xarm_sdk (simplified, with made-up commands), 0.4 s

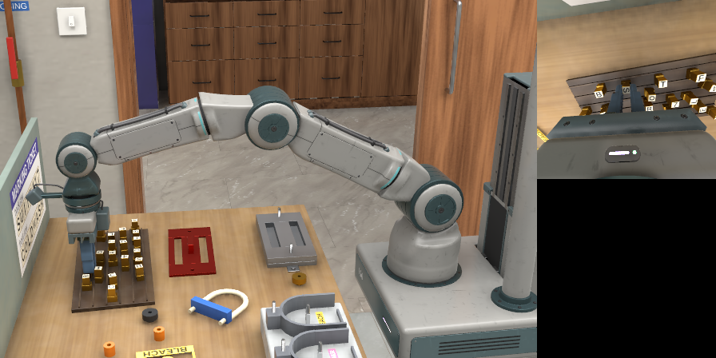R 736 26 35, 0 -1 -100, -4 -100 1, 12. Base. Camera 578 1313 737, -13 -91 -39, -99 14 0
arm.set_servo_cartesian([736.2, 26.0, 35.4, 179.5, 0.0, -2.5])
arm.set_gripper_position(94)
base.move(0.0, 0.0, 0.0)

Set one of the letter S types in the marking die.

arm.set_servo_cartesian([702.7, 20.2, 86.5, 179.8, 0.0, 6.2])
arm.set_gripper_position(3)
